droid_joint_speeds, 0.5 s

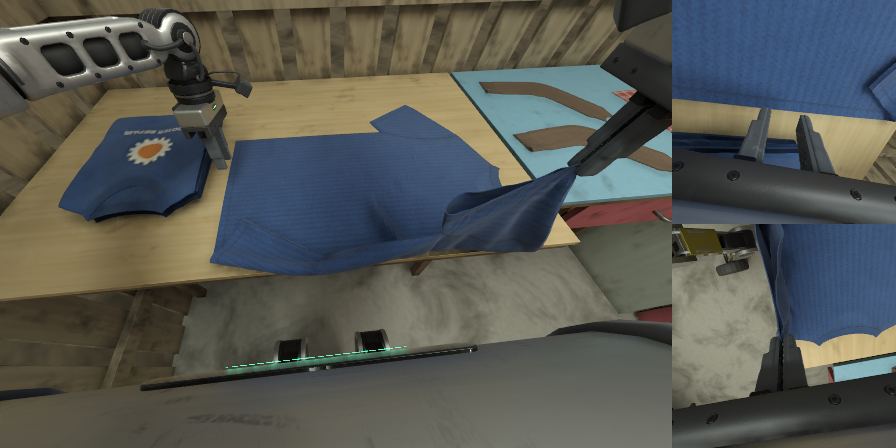R joints 134 82 -103 131 -65 109 -38, 276 -312 1034, 0 0 -100, 100 0 0, 2. L joints 93 31 -100 68 -79 91 -54, 519 202 872, -18 1 -98, -98 1 18, 29. Torso joints 350. Base. Head -6 57. Camera 109 -7 1209, 54 -5 -84, -10 -99 0

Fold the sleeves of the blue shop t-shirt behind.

[0.00, 0.00, 0.00, 0.00, 0.00, 0.00, 0.00, 1.00, 0.03, 0.17, 0.00, 0.51, -0.04, -0.04, 0.14, 0.74, 0.000, 0.000, 0.000, 0.000, 0.00, 0.00]
